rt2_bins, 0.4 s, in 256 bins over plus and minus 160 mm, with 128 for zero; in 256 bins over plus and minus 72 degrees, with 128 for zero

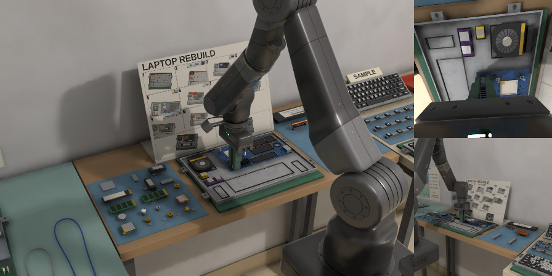R 502 58 27, 0 0 -100, 100 1 0, 11. Base. Camera -507 653 835, 76 -38 -52, -45 -89 -1

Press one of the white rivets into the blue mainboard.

0 129 128 135 128 128 128 255 128 128 128
